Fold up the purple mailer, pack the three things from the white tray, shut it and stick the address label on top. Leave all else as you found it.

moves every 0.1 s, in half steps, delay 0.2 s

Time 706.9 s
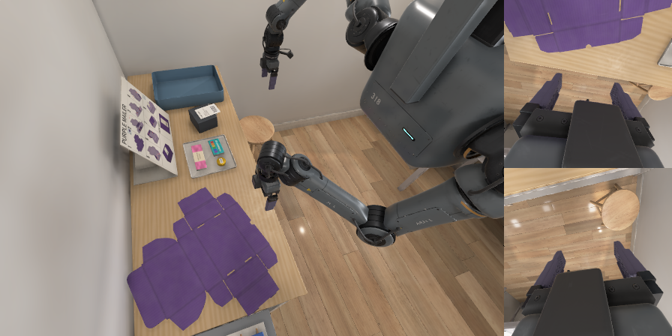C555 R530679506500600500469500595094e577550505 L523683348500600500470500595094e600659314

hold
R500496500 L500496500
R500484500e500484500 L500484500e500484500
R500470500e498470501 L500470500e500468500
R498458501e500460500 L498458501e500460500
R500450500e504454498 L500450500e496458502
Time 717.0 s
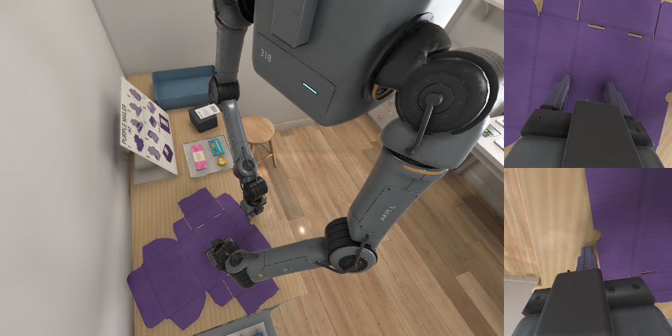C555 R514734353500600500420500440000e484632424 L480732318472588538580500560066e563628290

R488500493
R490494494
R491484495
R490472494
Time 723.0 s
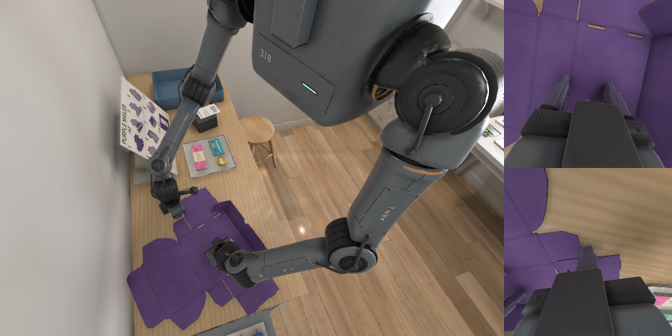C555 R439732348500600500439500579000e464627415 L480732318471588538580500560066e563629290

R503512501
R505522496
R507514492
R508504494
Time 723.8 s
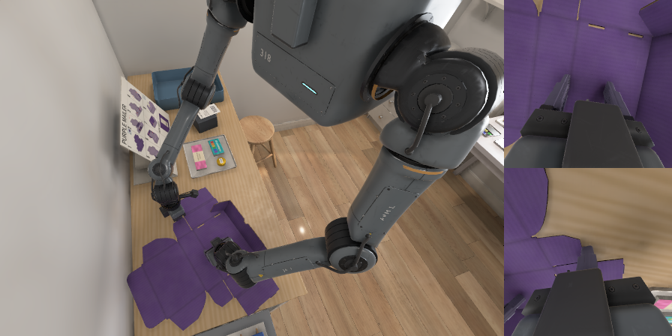C555 R439734347499600501440499580000e464627412 L480732318472588538580500560066e563629290

R516476486e497500508
R518468483
R523460478
R528458471
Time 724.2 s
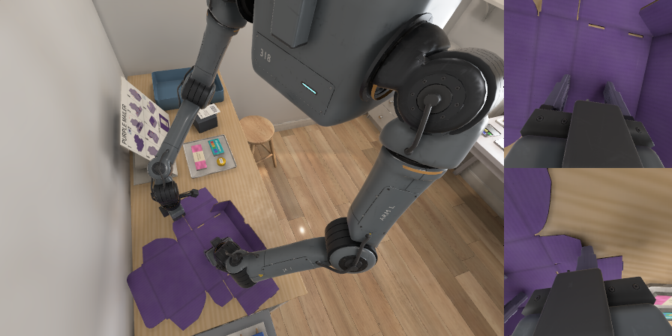C555 R440731347499600501440498580000e464627414 L480732318472588538580500560066e563629290

R537464461
R541474452
R543486440488498493500
R534496442482500486500
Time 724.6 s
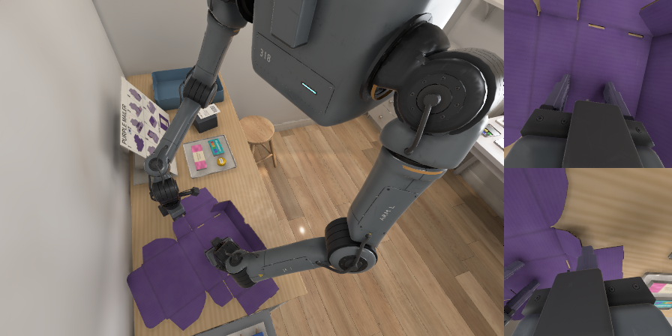C555 R443722343499600502440498580000e466627414 L480732318472588538580500560066e563629290

R527500450480502485500
R534510451480500485500
R534524460479500483500
R528534467479500483500
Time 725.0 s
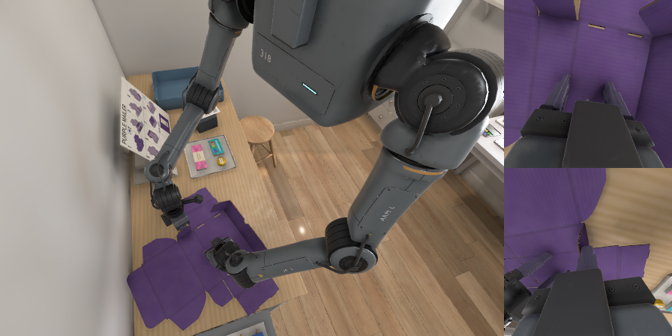C555 R450720330507599491440511579000e469628409 L480732318472588538580500560066e563629290

R521540479480500485500
R516540486483500488500
R510532493489500492500
R504516503
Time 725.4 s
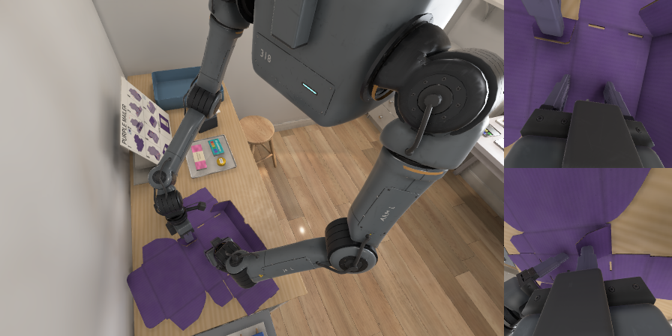C555 R456727322518595476442530576000e470628404 L480732318471588538580500560066e563629290

R489482529504500505500
R474454557513500509500
R468452577516500510500e489500571
R473464583516500510500
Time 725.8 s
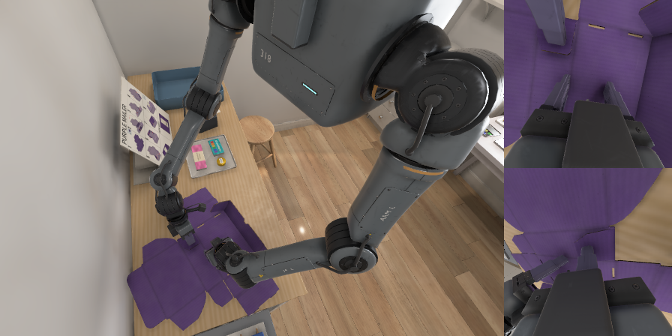C555 R456729322521594472443534575000e470628405 L480732318471588538580500560066e563629290

R482490593516500510500
R488514596514500511500
R491526597513500509500
R492526596512500507500
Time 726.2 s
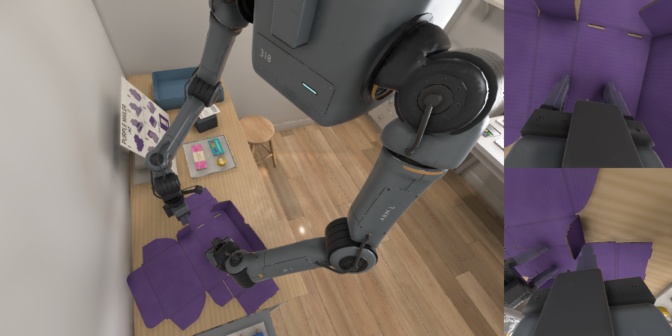C555 R450721340513598483441521578000e469628420 L480732318472588538580500560066e563629290

R492526596511500510500
R492528596511500510500
R493528594512500507500
R493524588512500507500
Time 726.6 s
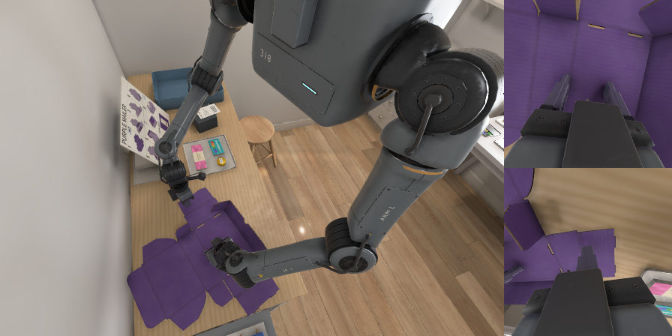C555 R448728363504600493440508579000e469626437 L480732318472588538580500560066e563629290

R496514557
hold
hold
R503502501
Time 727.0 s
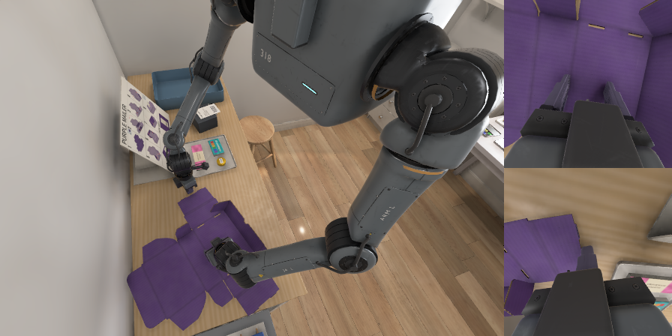C555 R446732378500600500439500580000e469623443 L480732318472588538580500560066e563629290

R504504503
R504512500
R504518498
R505512496
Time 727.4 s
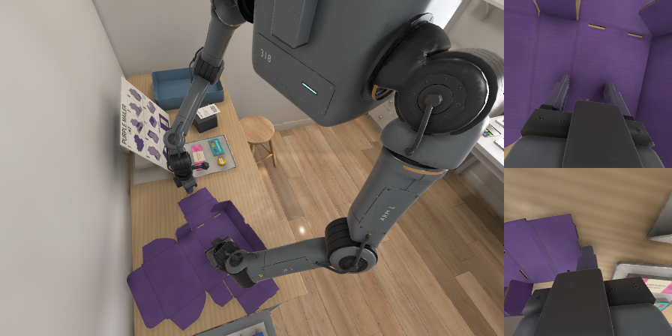C555 R447732378500600500439500580000e469624443 L480732318471588538580500560066e563629290

R506504495
R509502491
R513500490
R513494490
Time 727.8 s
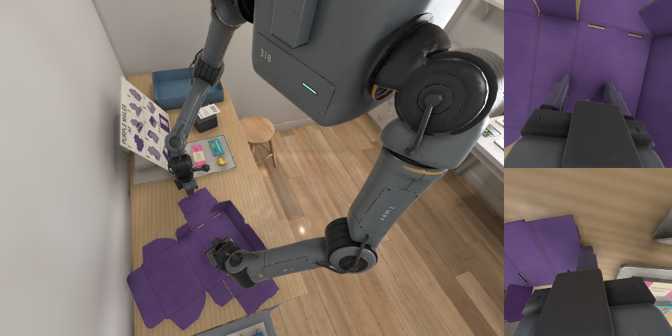C555 R447734377500600500440500580000e470624441 L480732318472588538580500560066e563629290

R513484490
R514472487497498499500e498496510
R518462483e499496512
R524456475
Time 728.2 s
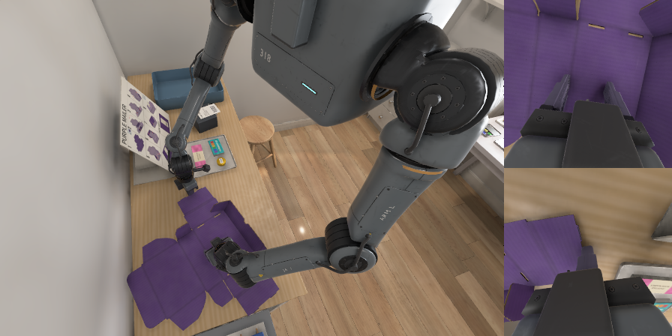C555 R447733376499600501440499580000e470624441 L480732318472588538580500560066e563629290

R524464475
R504510500
R482554528
R483548526
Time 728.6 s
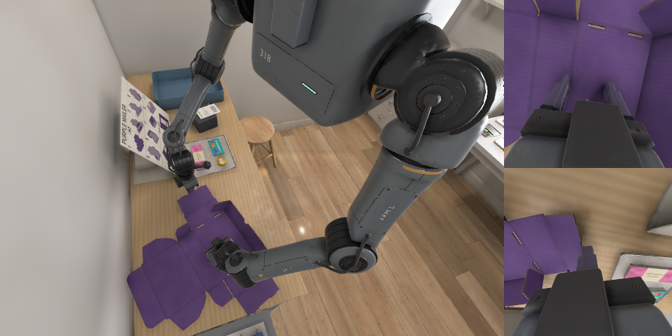C555 R449724374499600501439498579000e470624443 L480732318472588538580500560066e563629290

R493516514
hold
hold
hold
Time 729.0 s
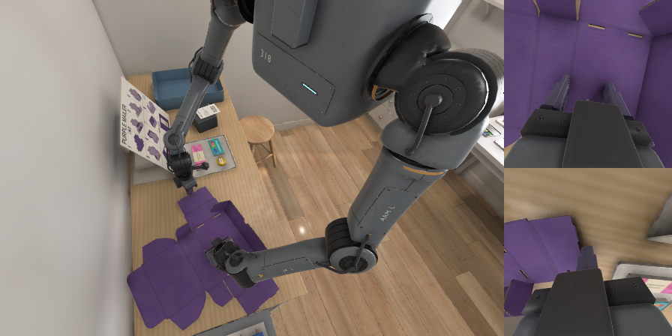C555 R446732377500600500439500579000e469623443 L480732318472588538580500560066e563629290

hold
R504510500
R507520497
R509514491
R511498490499500498500
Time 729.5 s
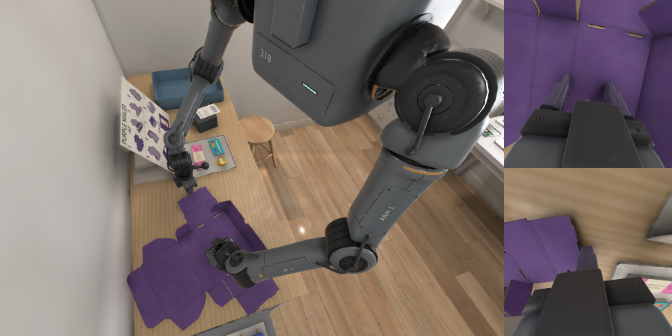C555 R447733377500600500439500579000e469624442 L480732318472588538580500560066e563629290

R512472488489500490500
R517444481476500482500
R525426473473500486500
R530418466477500493500
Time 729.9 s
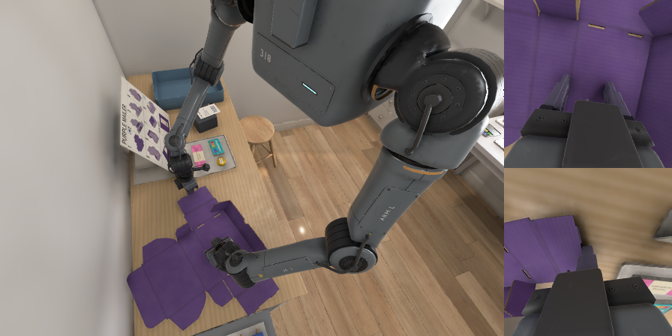C555 R448730375505600494440507579000e470623445 L480732318472588538580500560066e563629290

R536424459483502501500e510488531
R540434453490502507500
R545446446494502510500
R551454439494502512500
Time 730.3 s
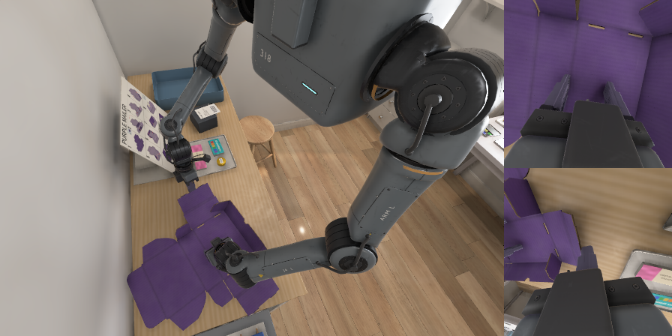C555 R453715368508598481441520578000e472621451 L480732318472588538580500560066e563629290

R556466436495502513500
R557480433496502515500
R556494431499502516500
R549498439500502518500e470508459
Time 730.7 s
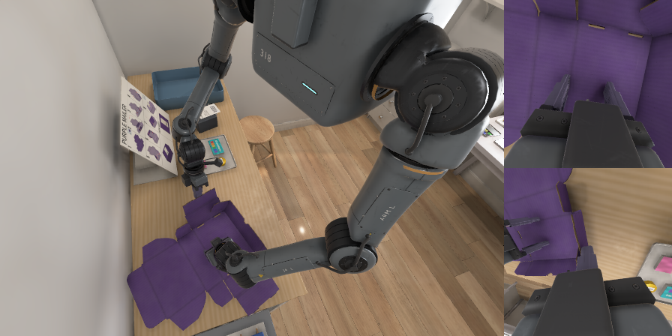C555 R465704353497597477440517578000e477624448 L480732318472588538580500560066e563629290

R513480490499502522500e437484492
R477460535501502526511 L510516506
R487468524505500515500 L507486501499498498500
R518486478509500500528 L509454496501496497489
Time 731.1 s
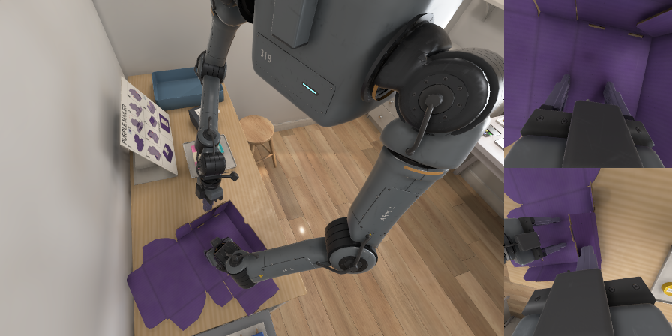C555 R471702345484596476439509579000e470623444 L480732318471588538580500560066e563629290

R541502441512500492500 L529444482503488496500
R543518431515500489540 L557458475504482494477
R539546442516500483540 L578470479507478492500
R528568456517500481540 L585472480509474491484
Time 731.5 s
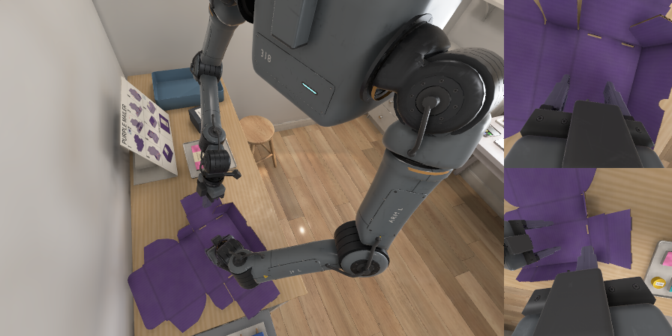C555 R473698342480596482439502579000e470625439 L483724317472588537577498564064e570628287

R518584467516500482540 L586474481507470492500
R513590476512500483540 L583480488506468493491
R509592487509500487540 L580486496504468494500
R505588491507500492500 L577490499503468496491
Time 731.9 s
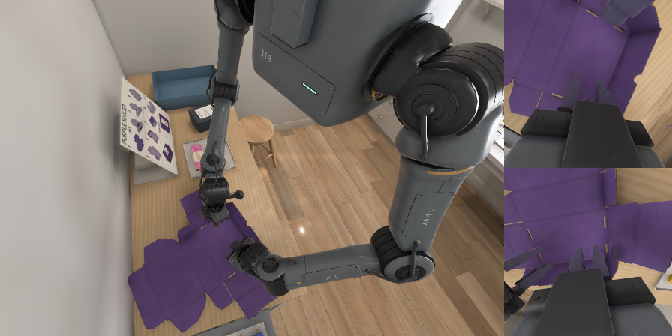C555 R480714331495600496439500579034e487633417 L503717312470588536561489579026e596624286

R500568496 L575492500503466496500
R500544500 L574492498503466496493
R499528503 L573492501501468497500
R499518503 L572496502501468497494
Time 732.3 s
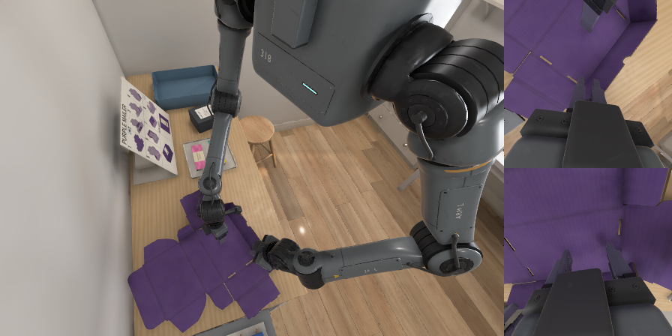C555 R481731329500600500439500579067e487632407 L520715311464589529538485591008e614616289

R501514502 L559510499501472497500
R502514504 L543530497501478497500
R502516504 L520560495
L502576495500496500500
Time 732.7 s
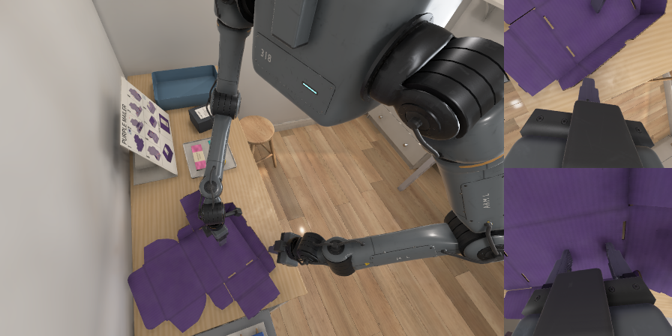C555 R481734329500600500439500579066e487632406 L534716311461589522517484597000e625610294

L493550494
L499516498
R502516504500500500500
hold
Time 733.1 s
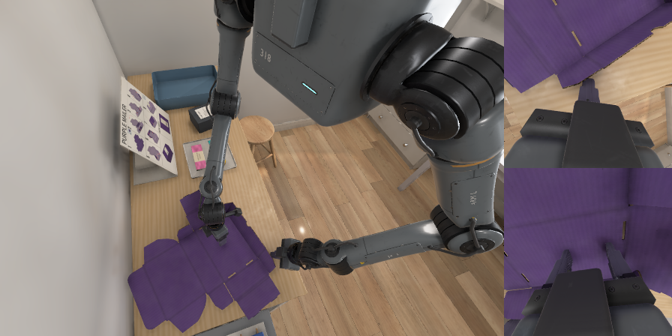C555 R481734329500600500439500579066e487632406 L535727310460589520513483598000e620615297

hold
hold
hold
L504500498
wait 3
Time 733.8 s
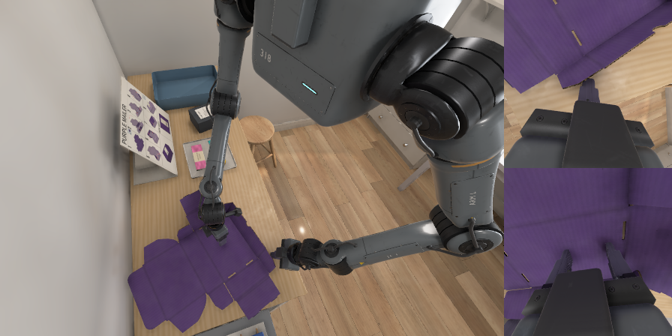C555 R481734329500600500439500579066e487632406 L535728310460590520513484598000e620615297

L481482465506492495500
R503516505 L460468435515486489500
L444470438519480489500
L442480470524476489500
